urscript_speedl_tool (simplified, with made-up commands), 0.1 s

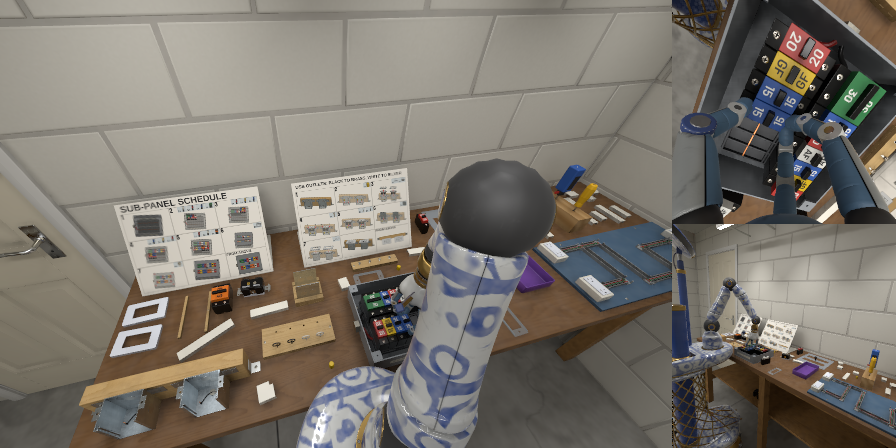R 189 666 365, -17 98 -5, -24 1 97, 27, tips 0 -47 148, 6 6 146, -6 6 146. Base. Camera 1624, 0 67 74, 100 0 0

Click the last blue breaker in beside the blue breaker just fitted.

speedl(in_tool([-0.002, 0.013, -0.023, 0.00, 0.00, 0.00]), a=5)
rq_move(233)
set_thumb([0.000, 0.000, 0.000])
set_index([0.000, 0.000, 0.000])
set_middle([0.000, 0.000, 0.000])
set_base([0.000, 0.000, 0.00])
